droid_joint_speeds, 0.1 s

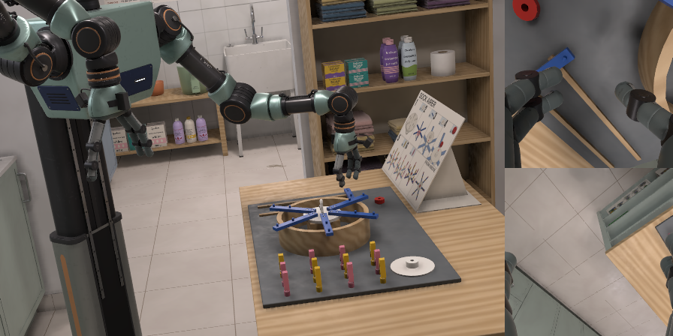R joints -17 143 117 -46 53 110, 430 -358 432, 0 0 -100, 0 100 0, 126, tips 0 -75 146, 12 74 147, -12 74 147. L joints 20 29 72 24 -97 78, 497 464 118, -6 5 -100, -5 -100 -4, 46, tips 0 32 145, 12 -31 147, -12 -31 146. Torso joints 937. Base. Camera 1360 -1276 789, -54 79 -30, 84 53 -12

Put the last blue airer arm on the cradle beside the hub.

[-0.01, 0.01, 0.00, 0.01, -0.01, -0.01, 0.00, 0.000, 0.000, 0.000, 0.000, 0.000, 0.000, 0.000, 0.000, 0.000, -0.19, 0.29, -0.23, 0.19, 0.45, -1.99, 0.63, 0.000, 0.000, 0.000, 0.000, 0.000, 0.000, 0.000, 0.000, 0.000, 0.000, 0.000, 0.000, 0.00]
